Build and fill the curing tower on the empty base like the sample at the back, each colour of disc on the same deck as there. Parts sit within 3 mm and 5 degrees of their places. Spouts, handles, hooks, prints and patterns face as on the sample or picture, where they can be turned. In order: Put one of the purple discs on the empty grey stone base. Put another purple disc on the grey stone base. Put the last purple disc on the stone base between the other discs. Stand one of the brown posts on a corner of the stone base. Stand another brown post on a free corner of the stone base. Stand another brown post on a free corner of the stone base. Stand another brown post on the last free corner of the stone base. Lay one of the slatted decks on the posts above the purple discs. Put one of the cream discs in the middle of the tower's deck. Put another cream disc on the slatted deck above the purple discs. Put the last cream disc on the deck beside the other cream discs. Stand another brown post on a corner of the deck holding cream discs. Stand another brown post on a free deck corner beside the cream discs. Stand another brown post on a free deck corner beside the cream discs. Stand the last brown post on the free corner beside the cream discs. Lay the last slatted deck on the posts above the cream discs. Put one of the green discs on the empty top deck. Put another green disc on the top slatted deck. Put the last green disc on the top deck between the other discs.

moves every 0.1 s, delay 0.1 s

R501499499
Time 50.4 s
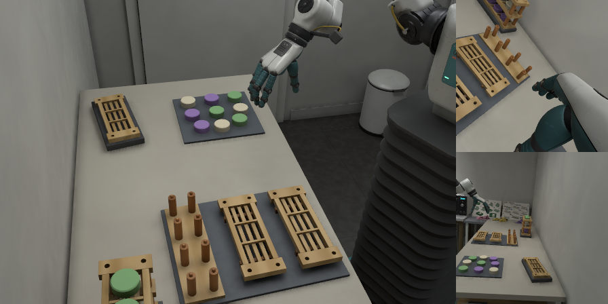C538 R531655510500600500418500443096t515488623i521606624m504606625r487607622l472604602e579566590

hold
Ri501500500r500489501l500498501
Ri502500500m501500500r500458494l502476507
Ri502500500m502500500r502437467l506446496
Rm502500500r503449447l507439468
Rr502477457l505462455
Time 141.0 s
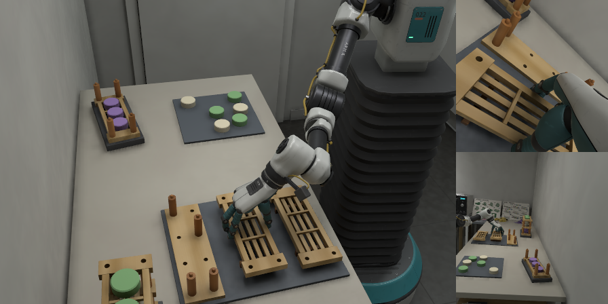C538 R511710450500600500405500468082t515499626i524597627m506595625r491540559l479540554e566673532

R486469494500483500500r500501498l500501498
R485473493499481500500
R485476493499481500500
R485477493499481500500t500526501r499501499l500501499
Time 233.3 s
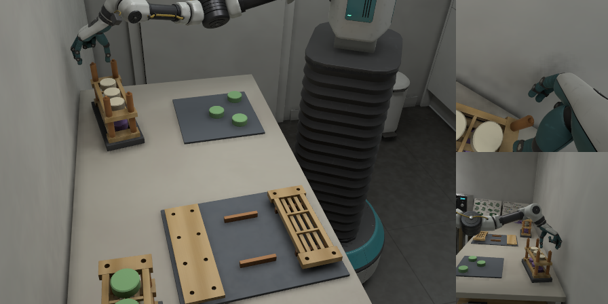C538 R393675597495600500402495483073t515503624i523590626m506590626r490540564l478539556e488650638

R539494462500509499500r500500502l501500502
R540494460499509499500l500500502
R540494460499509499500
R538494461500510499500
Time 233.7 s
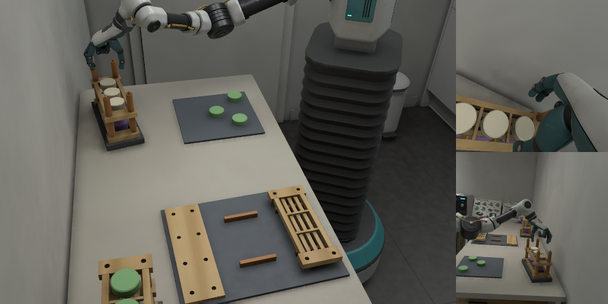C538 R407673582496600500400496496073t515503624i523591626m506591626r490540566l479539559e492657630

R537495462500509499500l500500501
R531496469500507499500
R522496478500505499500
R512497490
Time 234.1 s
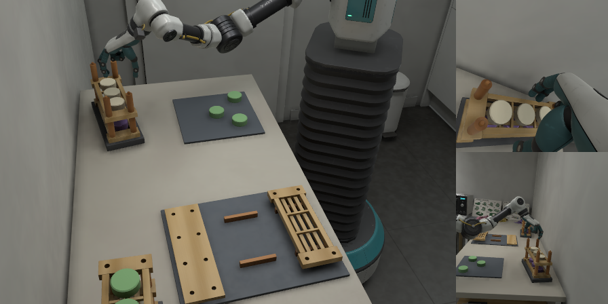C538 R419672569497600501400497506073t515503624i523591626m506591626r490540566l478539559e498661617

hold
hold
hold
hold
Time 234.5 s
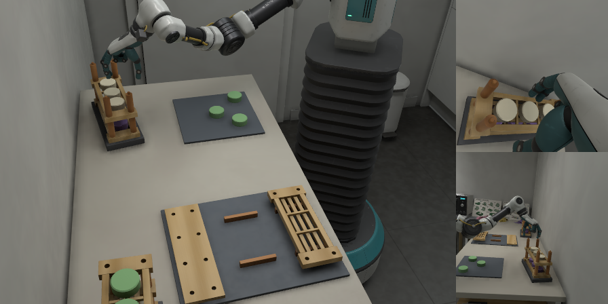C538 R420672568498600501400498507073t515503624i523591626m506591626r490540566l478539560e498661615

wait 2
R501497500
R500497501
hold
R501499501
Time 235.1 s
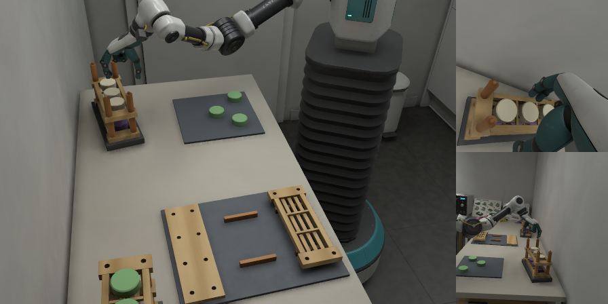C538 R419672568498600501400498507073t515503624i523591626m506591626r490540566l478539560e498661615

hold
hold
B500502503
B502507513
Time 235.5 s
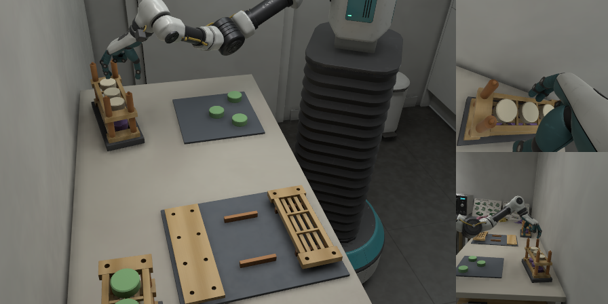C538 R420672568498600501400498506073t515503624i523591626m506591626r490540566l478539560e499661615

B504516528
B505524543
B506532556
B507538566
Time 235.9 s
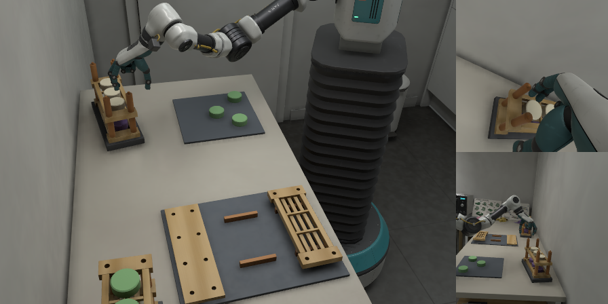C538 R436672543498600500400498495073t515503624i523591626m506591626r490540566l478539560e510661598

B507542573
B507542575
B507542575
R498498504 B507540573
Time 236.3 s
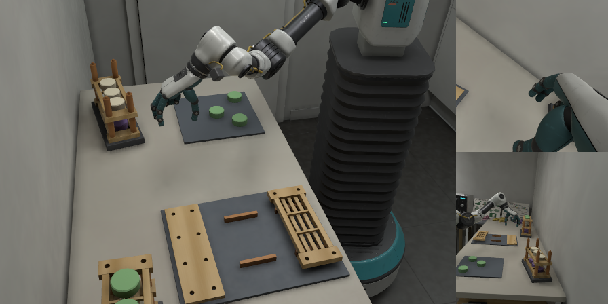C538 R476672499498600500403498474073t515503624i523591626m506591626r490540566l478539560e535661569

B506536566
B506531556
B505525543
B504517529
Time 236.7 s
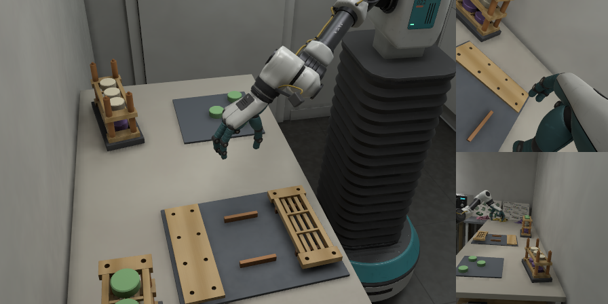C538 R513672472497600500409498458073t515503624i523591626m506591626r490540566l478539560e559661552

B502507514
hold
hold
hold
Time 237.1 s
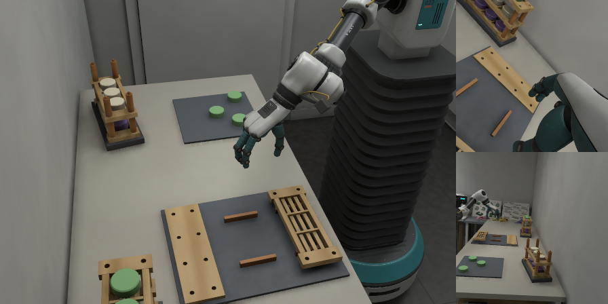C538 R517672469498600500410498456073t515503624i523591626m506591626r490540566l478539560e562661549

hold
hold
hold
hold
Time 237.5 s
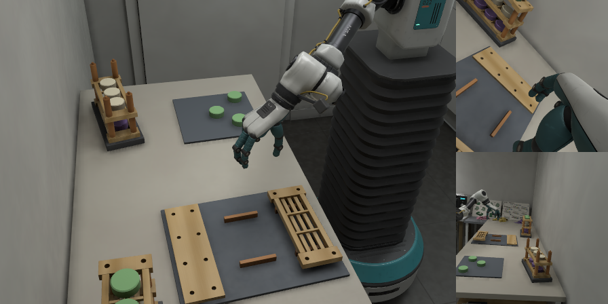C538 R518672469498600499410498456073t515503624i523591626m506591626r490540566l478539560e563661549

hold
R505504500500501500500t500497501i500503500m500503500
R513511498500502500500t500488500i500512500m500512500
R524522494500504500500
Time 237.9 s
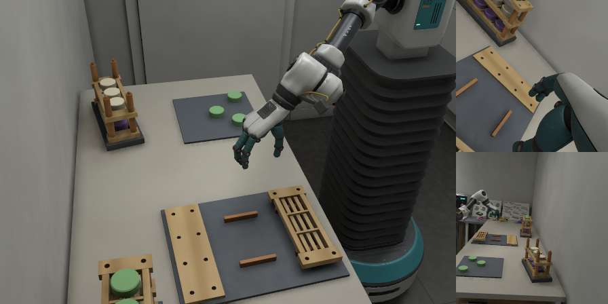C538 R519674468498600500410498457083t515498625i523596626m506595626r490540566l478539560e564662549

R530528492500505499500
R533533491500506499500
R534535491500507499500
R535537491500507500500
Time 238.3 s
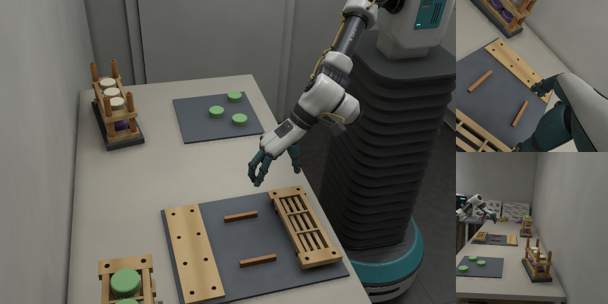C538 R531687465499600500407499464096t515491624i523602626m506602626r490540566l478539560e574668547

R535536491500507500500
R533535491500506499500
R530534492500506499500
R520528495
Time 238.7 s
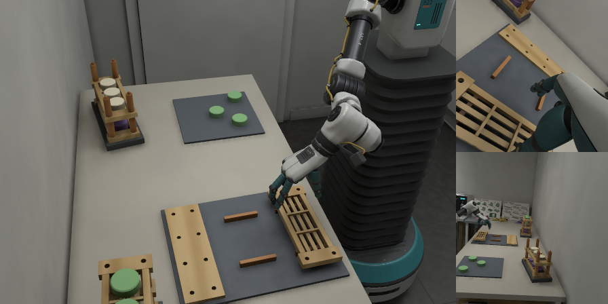C538 R544701461500600500404500473096t515491624i523602626m506602626r490540566l478539560e585672545

R512522498500502500500
R504512500
hold
hold
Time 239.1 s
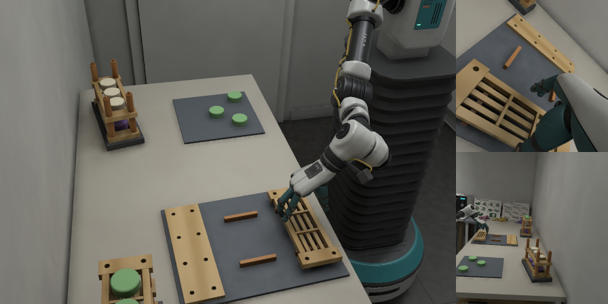C538 R547708460500600500403500474096t515491624i523602626m506602626r490540566l478539560e588673545

hold
hold
R500503501
R500509501
R500514501
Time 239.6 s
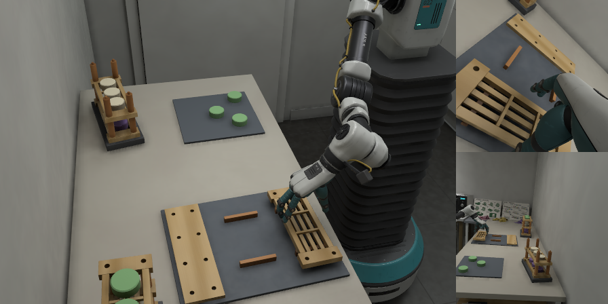C538 R547710460500600500403500474096t515491624i523602626m506602626r490540566l478539560e588673545

R501515502
R501514502
R501512502
R501506501
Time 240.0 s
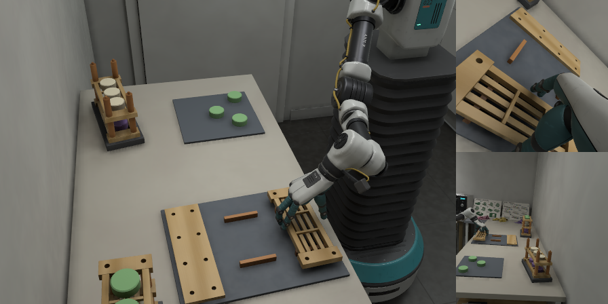C538 R547716460500600500403500474096t515491624i523602626m506602626r490540566l478539560e589674545

hold
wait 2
Rt500506501i500497500m500496500
Ri500497500
Rt500505500i500502499m500496499
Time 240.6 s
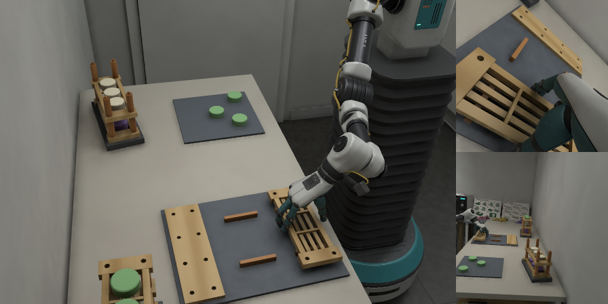C538 R547717460500600500403500474091t515494625i523600626m506600626r490540566l478539560e589674545

Rt500499500m500495500
Ri501506498m500495500
Rm500494500
Rm500495500
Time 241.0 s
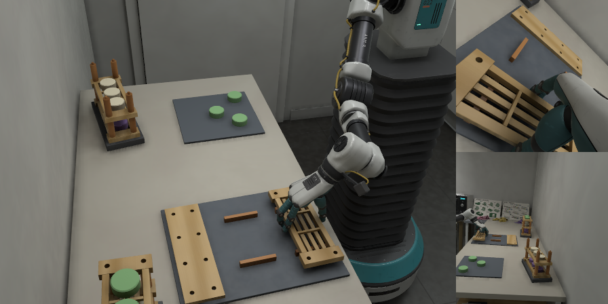C538 R547717460500600500403500474089t515493625i523599626m506594625r490540566l478539560e589674545

Rt500506501i500502499m500498500
Rt500518503i500496501m500493500r500500497l501501498
Rt501529502i499491502m500488499
R500494502t501530502i499490502m500485499r500500497l501501497
R500488502t501529501m500484499r500500497
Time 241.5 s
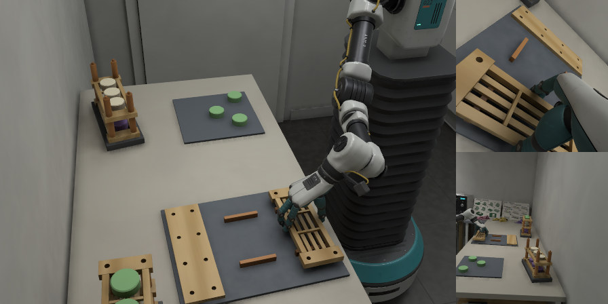C538 R547716460500600500403500474083t515497625i523597627m506594625r490541564l479540558e589674545

R493477501499498500500r500500497l500500498
R482467501499495500500r500500497l500500498
R470459502500491500500r500500497l500500498
R462457503500488500500
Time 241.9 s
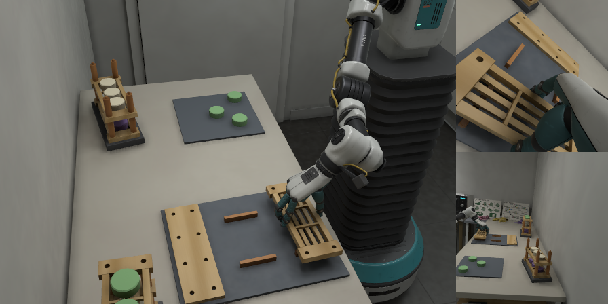C538 R542708460500600500405500470083t515498625i523597627m506594625r490540560l479540555e583672546

R458456502500487500500t500527501i500490502r500501497l500501498
R456456502500486500500
R457456502500486500500
R457456503500486500500t499527501r500501499l500501498
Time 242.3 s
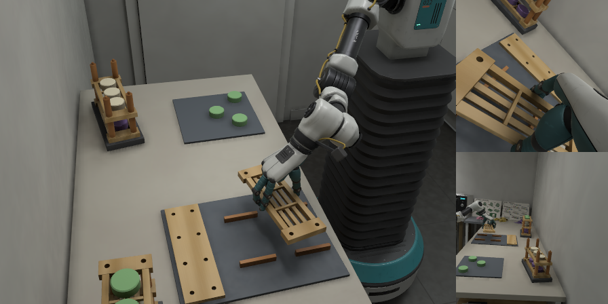C538 R526692460500600500411501454082t515498625i523597627m506594625r490541557l478541553e571664546

R457456502499487501500
R457456503499487501500
R462461502500488501500r499501499
R470468503500490500500
